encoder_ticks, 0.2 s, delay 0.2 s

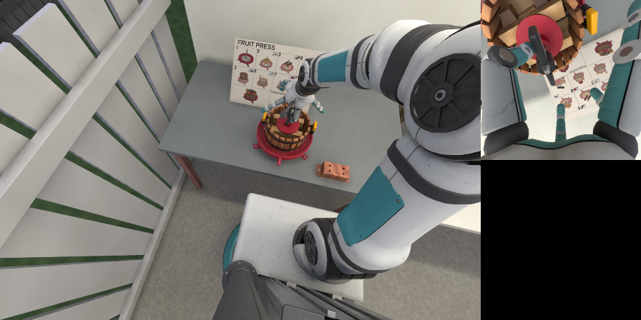R joints -15 10 124 -3 21 5, 563 130 243, 40 8 -91, 89 20 41, 120, tips 0 -71 147, 113 -37 129, 39 54 147, -39 54 147, -112 -36 130. Torso joints 679. Base. Camera 0 201 843, 41 10 -91, 24 -97 0
1877,2161,3464,2009,2291,2109,120,0,-71,147,113,-37,129,39,54,147,-39,54,147,-112,-36,130,679,0,0,2048

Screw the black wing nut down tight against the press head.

1836,2189,3427,1971,2305,2184,136,0,-79,146,113,-37,129,43,60,147,-43,60,147,-114,-37,128,679,0,0,2048
